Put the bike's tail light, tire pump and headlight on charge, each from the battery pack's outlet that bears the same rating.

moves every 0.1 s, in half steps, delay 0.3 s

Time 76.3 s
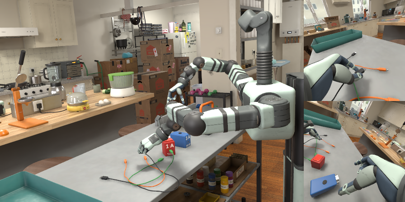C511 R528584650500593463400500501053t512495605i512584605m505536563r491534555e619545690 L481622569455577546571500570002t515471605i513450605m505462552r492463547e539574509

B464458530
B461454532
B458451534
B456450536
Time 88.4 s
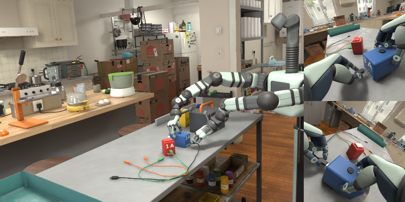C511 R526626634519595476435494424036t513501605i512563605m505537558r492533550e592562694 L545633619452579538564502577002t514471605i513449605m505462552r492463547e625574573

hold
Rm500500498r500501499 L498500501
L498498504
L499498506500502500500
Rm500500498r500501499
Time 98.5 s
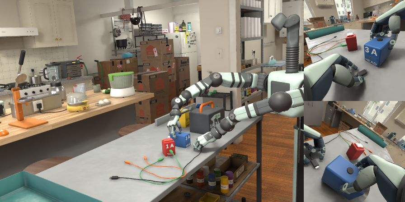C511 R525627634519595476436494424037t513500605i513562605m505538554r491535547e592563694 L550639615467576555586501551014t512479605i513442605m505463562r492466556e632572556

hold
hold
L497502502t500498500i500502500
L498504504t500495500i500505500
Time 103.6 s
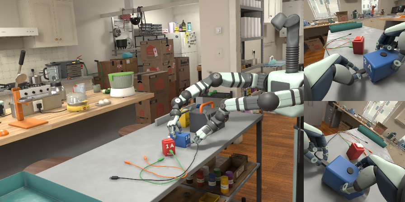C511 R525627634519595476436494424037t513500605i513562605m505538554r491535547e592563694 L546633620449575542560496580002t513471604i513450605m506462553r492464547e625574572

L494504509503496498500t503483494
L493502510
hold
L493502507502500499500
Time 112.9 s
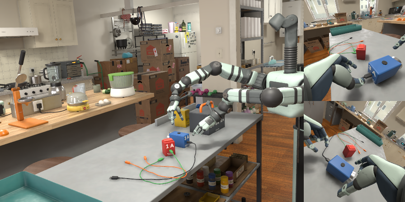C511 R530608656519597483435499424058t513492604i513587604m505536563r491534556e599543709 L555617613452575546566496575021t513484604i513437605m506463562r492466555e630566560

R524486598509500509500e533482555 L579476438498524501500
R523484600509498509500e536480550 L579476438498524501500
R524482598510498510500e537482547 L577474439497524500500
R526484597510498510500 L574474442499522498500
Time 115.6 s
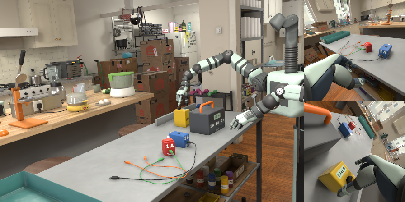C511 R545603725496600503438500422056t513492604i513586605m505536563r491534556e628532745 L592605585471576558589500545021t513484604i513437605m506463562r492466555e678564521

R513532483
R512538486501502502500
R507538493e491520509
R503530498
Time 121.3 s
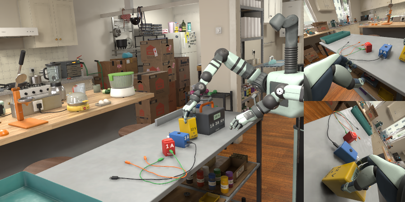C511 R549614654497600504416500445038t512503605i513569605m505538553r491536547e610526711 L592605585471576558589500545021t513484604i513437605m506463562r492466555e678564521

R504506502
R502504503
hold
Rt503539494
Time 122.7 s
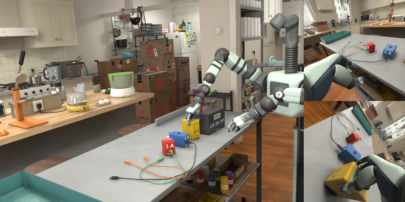C511 R550616653497600505416500446042t512500605i513571605m505538553r491536547e609527709 L585608577471576558589500545014t513479604i513443605m506463562r492466555e678566521

R502470499t501491498i500516499m500500505r500498505 L491502491
R503462500i500512499m500500505r500498506
R503456500m500500505r500499505
R503452500m500499504r500500504 L503498500
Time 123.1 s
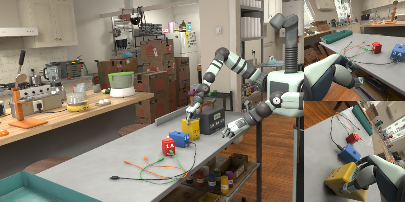C511 R550612653497600505416500446053t512494604i513582605m505537556r491535549e610525709 L578611570471576558589500545018t513482605i513439606m506463562r492466555e676568521

R505452506497502500500
R508454514496504498500m500500502
R513456532491506494500t500501500
R522460551484508492500i500501500e529504570
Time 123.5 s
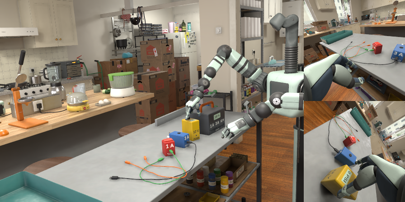C511 R551604653497600505416500446059t513490603i513587605m505536561r491534555e614520710 L578610570471576558589500545018t513482605i513439606m506463562r492466555e676568521

R531462574480510490500e538514593
R538464586476512488500
R540464589475514486500
R541466587475514486500e555552603
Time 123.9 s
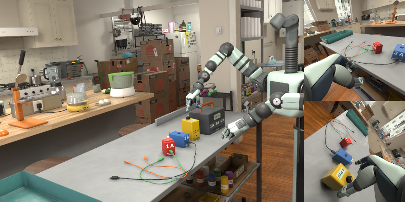C511 R555594663503600494413499451058t513491603i513587605m505537562r491534555e622520725 L578611570471576558589500545018t513482605i513439606m506463562r492466555e677569521

R538468579476512488500e543574597
R531476567479508488500e525592583
R522482548484506492500e509582553
R515488531492506496500e504554529
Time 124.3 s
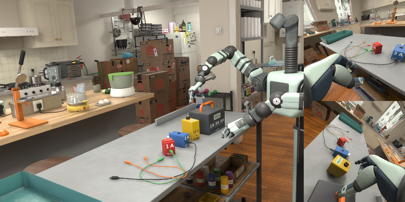C511 R563587679510596476409499459059t513491603i513587604m505537562r491534555e634532749 L578610570471576558589500545018t513482605i513439606m506463562r492466555e676568521

R508494514
hold
hold
R503498500499500498500
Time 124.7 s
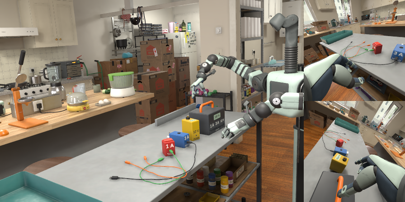C511 R567584688513593465407499463059t513491603i513587604m505537562r491534555e636545757 L578610570471576558589500545018t513482605i513439606m506463562r492466555e676568521

hold
R503498500500500500500
hold
hold
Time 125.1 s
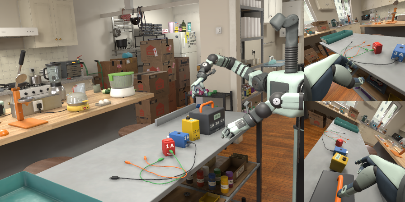C511 R567584688514593465407500463059t513491603i513587604m505537562r491534555e636545757 L578610570471576558589500545018t513482605i513439606m506463562r492466555e676568521

B501501498
B506507490
B514515477
B523524463
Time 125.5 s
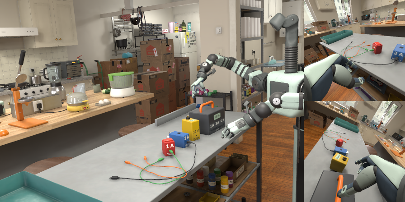C511 R567584688514593465407500463059t513491603i513587604m505537562r491534555e636545757 L578610570471576558589500545018t513482605i513439606m506463562r492466555e676568521

B532532450
B538539441
B542542435
B544543431
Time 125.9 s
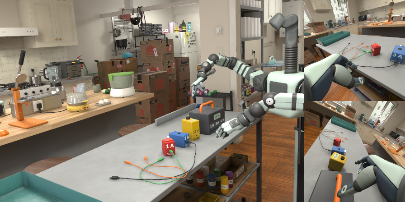C511 R566583690510593464404500473059t513491603i513587604m505537562r491534555e641544751 L564610572477576560594500535018t513482605i513439606m506463562r492466555e656568513

B544543431
B541541435
B537537442
B531531451
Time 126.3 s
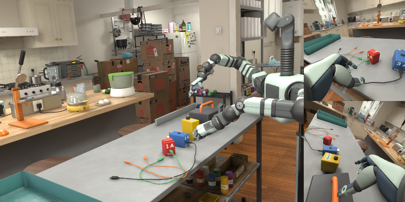C511 R563584692503593463400500493059t513491603i513587604m505537562r491534555e650545737 L537611577490576564599500515018t513482605i513439606m506463562r492466555e616568501

B523524463
B514515477
hold
hold
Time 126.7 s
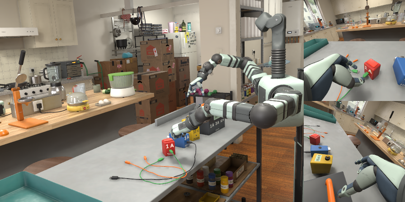C511 R561584695498593463400500507059t513491603i513587604m505537562r491534555e654545727 L519611584499576565600500501018t513482605i513439606m506463562r492466555e585568498

hold
hold
hold
hold
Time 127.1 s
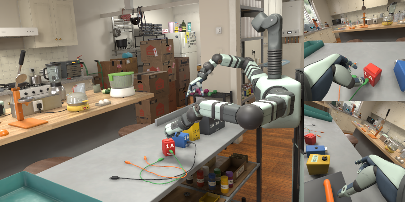C511 R562583696496593463401500510059t513491603i513587604m505537562r491534555e655545726 L518610587501576565600501498018t513482605i513439606m506463562r492466555e582568498

hold
hold
hold
hold
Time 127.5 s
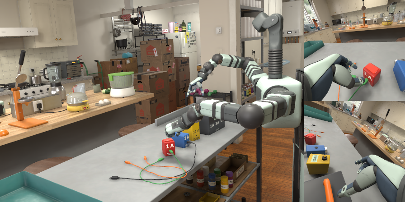C511 R561584696497593463401500510059t513491603i513587604m505537562r491534555e654545726 L517611587501576565600500498018t513482605i513439606m506463562r492466555e582568498

hold
hold
hold
hold
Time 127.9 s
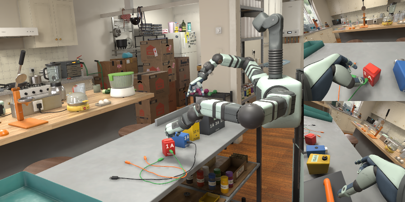C511 R562584696496593463401500510059t513491603i513587604m505537562r491534555e654545726 L517610587501576565600500498018t513482605i513439606m506463562r492466555e582568498

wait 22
L502500499
L493502497500496500500
L484504495500490500500
L467510492500482500500
L452516488500474500500
L441520486500468500500
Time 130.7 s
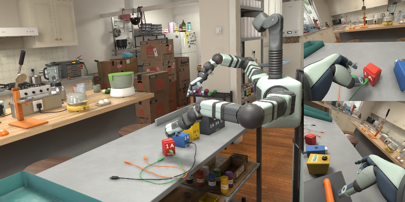C511 R562584696496593463401500510059t513491603i513587604m505537562r491534555e654545726 L516611586499576565600500501018t513482605i513439606m506463562r492466555e581568499

L434520484500464500500
L432522485500462500500
L432522485500462500500
L432522485500462500500e465512550
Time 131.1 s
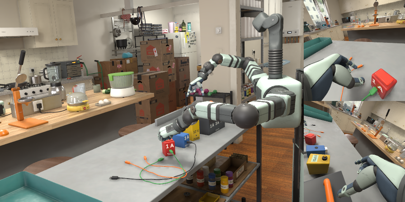C511 R562584696496593463401500510059t513491603i513587604m505537562r491534555e654545726 L502615583485576563597500524019t513482605i513439606m506463562r492466555e576569504

L432522485500462500500e467518556
L432522485498462501500
L432524485498464501500
L437526489501468502500
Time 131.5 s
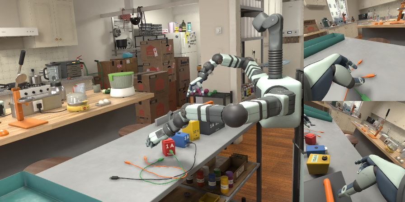C511 R562584696496593463401500510059t513491603i513587604m505537562r491534555e654545726 L488620580470577557588499548019t513482605i513439606m506463562r492466555e568571515

L448530493500474500500
L462534498500482500500
L475534503501488502500
L488528504
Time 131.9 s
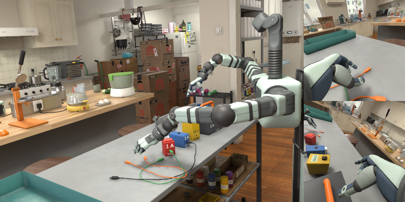C511 R562584696496593463401500510059t513491603i513587604m505537562r491534555e654545726 L473626577456577547573499568019t513482605i513439606m506463562r492466555e562574529

L495516504
L498506501
hold
hold
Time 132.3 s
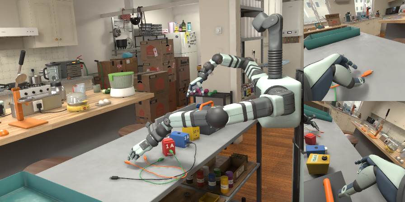C511 R562584696496593463401500510059t513491603i513587604m505537562r491534555e654545726 L467633578453576544568500573019t513482605i513439606m506463562r492466555e561578535

L503500498
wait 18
L498502501t500496500i500504500
L494506505500498500500t500494499i500506499
L486514508500496500500t500498500i500502500
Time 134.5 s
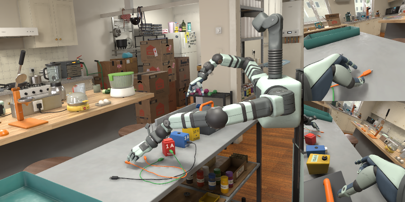C511 R562584696496593463401500510059t513491603i513587604m505537562r491534555e654545726 L467633578453576544568500573019t513482605i513439606m506463562r492466555e561578535

L481520511500496500500t500498499i500503499
L481520511500496500500t500500501i499500500
L487518507
L495514504i500499500
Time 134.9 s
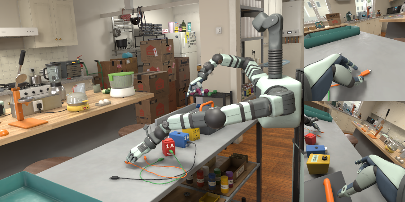C511 R562584696496593463401500510059t513491603i513587604m505537562r491534555e654545726 L464636580452576543567500575012t513479604i513443605m506463562r492466555e560580542

L500508500
Lt499500499
hold
L502504499
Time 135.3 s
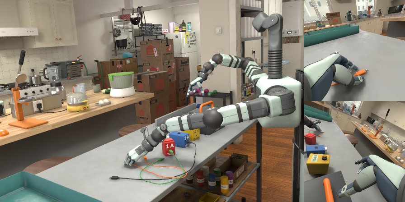C511 R562584696496593463401500510059t513491603i513587604m505537562r491534555e654545726 L461639582451576543566500576012t514478605i513443605m506463562r492466555e559582547

hold
Lt499498499i500501500
Lt500491498i501507498m500500499r500500499
Lt501484496i502514496m500500497r500500498
Lt501484495i502515495
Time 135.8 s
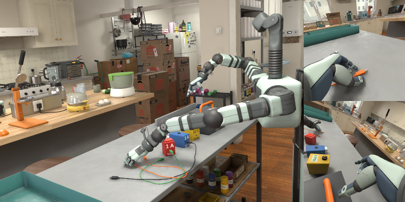C511 R562584696496593463401500510059t513491603i513587604m505537562r491534555e654545726 L461639582451576542565500576011t513478604i513444605m506463562r492466555e559582547

Lt500491498i501508498m500500497r500500498
Lt498500501i499499501m500500497r500500498
Lt498505502i499495502r500500498
Lt498505501i499495501m500500498r500500498
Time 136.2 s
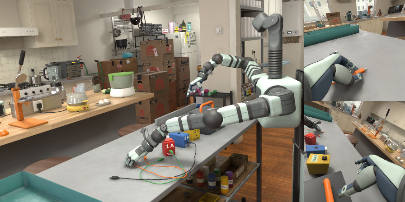C511 R562584696496593463401500510059t513491603i513587604m505537562r491534555e654545726 L461640582451576542566500575001t515470603i514451603m506463559r492466553e559582547

Lm500500501r500500499
Lt499505501i500496501r500500501
Lm499500503r500500503
hold
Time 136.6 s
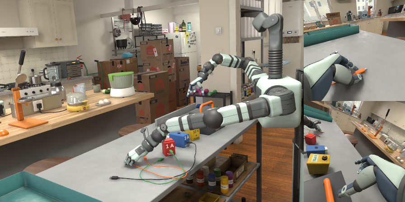C511 R562584696496593463401500510059t513491603i513587604m505537562r491534555e654545726 L461639582451576542566500576005t514473604i513447604m506463557r492466551e559582547

Rt500502501i500498501 Lt498498500i499501500m500500502
Lt499492498i500507498
Lt500486496i501513496m500500499r500500498
Lt501483494i503516494m500500497
Lt500486495r500500498
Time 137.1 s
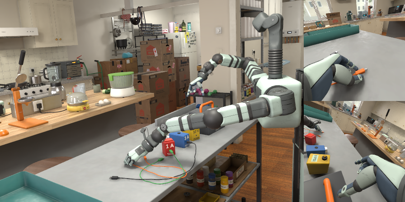C511 R562584696496593463401500510058t513491604i513586605m505537562r491534555e654545726 L461639582451576543566500576007t514475604i513446605m505463560r492466553e559582547

L503500498i502513495m500500497r500500498
Lr500500498
L502498499i501514495m500500498r500500498
Lt500486495m500500498r500500498
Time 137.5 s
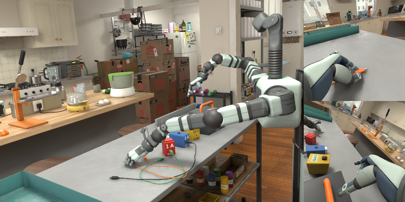C511 R562584696496593463401500510055t513493604i513584605m505537562r491534555e654545726 L461640582451576543566500575000t515470603i515451604m505463557r492466551e559582547

L503498498t500488496i502512496m500500498r500499498
Lt500490497i501510497m500500498
Lt500496499i501505499m500499498r500499499
hold
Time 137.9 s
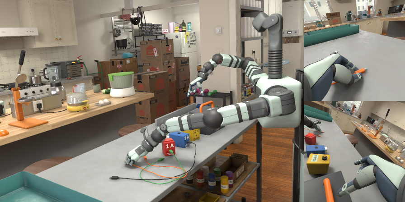C511 R562584696496593463401500510055t513493604i513584605m505537562r491534555e654545726 L461639582452576542566500575000t514470603i513451604m505463555r492465549e559582547

L502494499t500494498i501505498
L503486498t500495498
L508474497t500493498i500507498
L516464495500502500500
